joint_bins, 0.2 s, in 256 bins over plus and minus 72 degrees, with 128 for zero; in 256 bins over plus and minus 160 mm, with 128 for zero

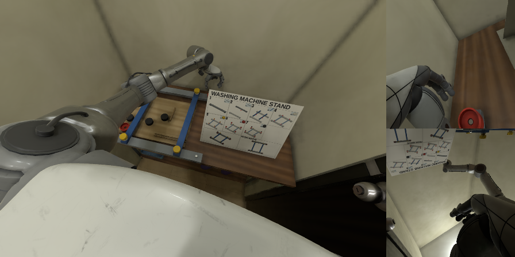R joints -59 13 -19 94 -10 101 -120, 80 -291 192, 44 -35 82, 52 85 9, 104, tips 9 -10 133, 25 112 135, 7 113 135, -11 113 131. L joints 53 31 -41 65 71 -60 -26, 784 163 136, 0 0 -100, -58 82 0, 60, tips 12 -12 134, 26 -89 136, 7 -89 135, -11 -43 71. Torso joints 854. Base. Camera 116 26 718, 49 20 -85, 38 -93 0

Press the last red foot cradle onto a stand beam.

128 128 128 128 128 128 128 255 128 128 128 128 128 128 128 128 128 128 128 128 128 128 128 128 128 128 128 147 128 128 128 128 128 128 128 128 128 128 128 129 128 128 128 128
